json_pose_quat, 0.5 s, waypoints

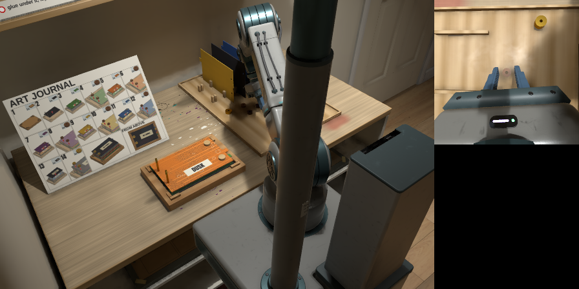R 500 -304 25, -50 -5 -86, -10 100 0, 34. Base. Camera -352 448 863, 64 -39 -66, -56 -83 -5
{"arm": {"position": [0.500, -0.304, 0.025], "rotation": [0.261, 0.048, -0.964, 0.012], "gripper": 0.034}, "base": [0.000, 0.000, 0.000]}

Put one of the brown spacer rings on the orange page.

{"arm": {"position": [0.500, -0.303, 0.027], "rotation": [0.259, 0.047, -0.965, 0.016], "gripper": 0.000}}
